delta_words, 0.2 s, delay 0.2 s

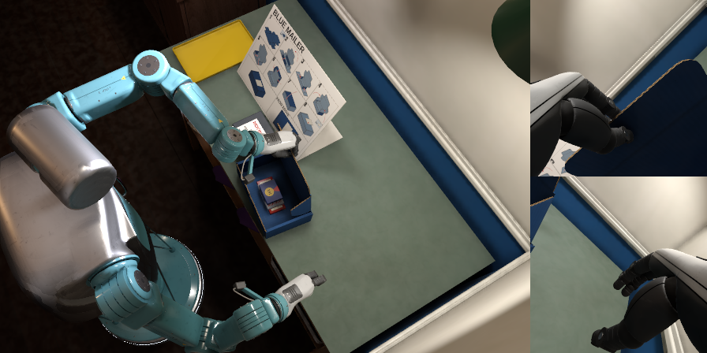R 109 1177 186, 24 96 14, 82 -28 50, 61, tips 15 9 125, 21 85 126, 4 85 126. L 85 1135 547, 34 93 13, -86 36 -35, 0, tips 15 -40 124, 21 -51 126, 2 -52 125. Base. Camera 1407, 1 92 39, 100 -1 0

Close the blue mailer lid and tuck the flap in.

R right 3 up 4 away 27 tipnear 2 cw 1 tipleft 5 open 1t500500500i500500500m500500500 L left 21 down 15 near 8 tipaway 7 tipright 15t505464479i496528485m504513493 B500500500
